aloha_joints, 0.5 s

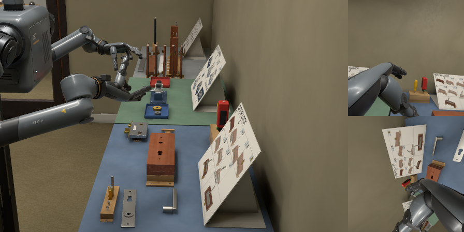R joints -20 50 5 130 -76 34 -69, 461 -149 435, 46 78 43, 48 19 -86, 96, tips 17 -13 122, 29 106 123, 6 107 125, -13 40 67. L joints -35 20 48 132 101 -58 -5, 371 429 324, 52 -64 -57, -85 -30 -43, 96, tips 17 13 122, 29 -106 124, 6 -107 125, -13 -40 67. Torso joints 799. Base. Camera 586 -1481 826, 0 93 -37, 100 1 3
[-0.618, 0.346, 0.843, 2.310, 1.763, -1.020, -0.087, 1.00, 0.017, 0.013, 0.122, 0.029, -0.106, 0.124, 0.006, -0.107, 0.125, -0.013, -0.040, 0.067, -0.341, 0.878, 0.091, 2.271, -1.335, 0.587, -1.211, 1.00, 0.017, -0.013, 0.122, 0.029, 0.106, 0.123, 0.006, 0.107, 0.125, -0.013, 0.040, 0.067, 0.799, 0.000, 0.000, 0.000]

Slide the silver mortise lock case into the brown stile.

[-0.618, 0.346, 0.844, 2.310, 1.763, -1.020, -0.087, 1.00, 0.017, 0.013, 0.122, 0.029, -0.106, 0.124, 0.006, -0.107, 0.125, -0.013, -0.040, 0.067, -0.368, 0.791, -0.101, 2.223, -0.717, 0.333, -0.484, 1.00, 0.017, -0.013, 0.122, 0.029, 0.106, 0.124, 0.006, 0.107, 0.125, -0.013, 0.040, 0.068, 0.798, 0.000, 0.000, 0.000]
